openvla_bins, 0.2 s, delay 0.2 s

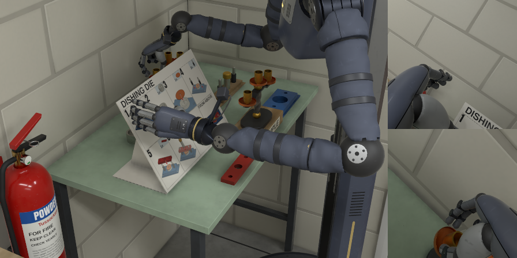R -142 -198 1987, 2 86 51, -96 -13 25, 33, tips 15 22 124, 24 70 125, 7 71 125, -10 40 66, -22 39 58. L -95 -58 1434, -42 -29 86, 89 8 46, 96, tips 15 12 123, 21 -106 124, 4 -106 125, -13 -107 122, -28 -104 102. Base. Camera 989, -2 -86 -51

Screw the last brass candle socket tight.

131 125 131 128 128 128 98 128 128 128 128 128 128 128 128 128 128 128 128 128 128 128 128 128 128 128 128 128 255 128 128 128 128 128 128 128 128 128 128 128 128 128 128 128 128 128 128
